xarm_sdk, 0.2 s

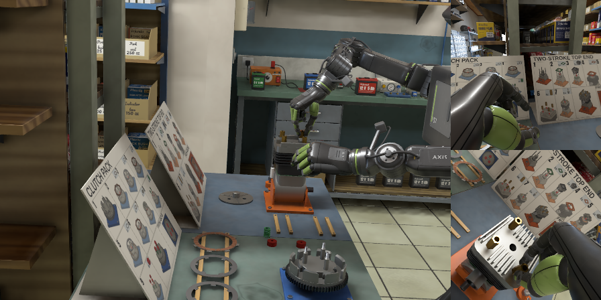R 499 -36 225, 1 0 -100, 96 28 1, 1, tips 16 35 124, 16 57 125, 6 45 63, -10 43 56, -22 42 51. L 540 305 216, 46 -63 -63, -86 -15 -48, 15, tips 15 -26 124, 15 -68 125, 6 -43 74, -10 -40 66, -21 -39 60. Base. Camera 733 1591 611, 0 -96 -27, -100 -1 5
right.set_servo_cartesian([499.1, -35.8, 224.7, 179.6, 0.3, 106.2])
right.set_gripper_position(7)
right.move_thumb(15.9, 35.5, 124.5)
right.move_index(16.2, 57.4, 125.2)
right.move_middle(6.4, 45.0, 62.6)
right.move_ring(-10.0, 42.9, 55.9)
right.move_little(-21.8, 42.0, 51.1)
left.set_servo_cartesian([539.5, 304.6, 216.0, -142.3, -37.7, -105.2])
left.set_gripper_position(134)
left.move_thumb(14.8, -25.6, 124.4)
left.move_index(15.1, -68.4, 125.4)
left.move_middle(6.1, -43.2, 73.9)
left.move_ring(-9.7, -40.0, 65.6)
left.move_little(-21.4, -39.1, 59.7)
base.move(0.0, 0.0, 0.0)

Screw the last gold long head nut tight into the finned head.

right.set_servo_cartesian([499.3, -35.4, 226.7, 179.2, 0.5, 94.7])
right.set_gripper_position(3)
right.move_thumb(15.9, 36.5, 124.5)
right.move_index(16.2, 56.4, 125.2)
right.move_middle(6.4, 45.0, 63.4)
right.move_ring(-10.1, 43.0, 55.6)
right.move_little(-22.0, 41.9, 51.4)
left.set_servo_cartesian([539.1, 305.0, 216.1, -142.3, -37.6, -105.2])
left.set_gripper_position(136)
left.move_thumb(15.2, -25.3, 124.7)
left.move_index(14.7, -68.6, 125.3)
left.move_middle(6.1, -43.2, 73.7)
left.move_ring(-9.7, -40.0, 65.7)
left.move_little(-21.0, -39.2, 59.1)
